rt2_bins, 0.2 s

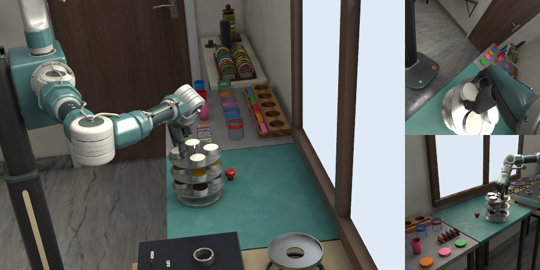R 373 -248 976, 0 0 -100, 0 100 0, 28, tips 15 16 124, 15 75 125, 7 45 63, -10 42 56, -22 42 51. Base. Camera 23 -1631 1745, 26 85 -46, 94 -34 -9

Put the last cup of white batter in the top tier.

0 128 128 125 128 128 128 219 127 123 129 128 133 129 128 128 128 128 128 128 128 128 128 128 128 128
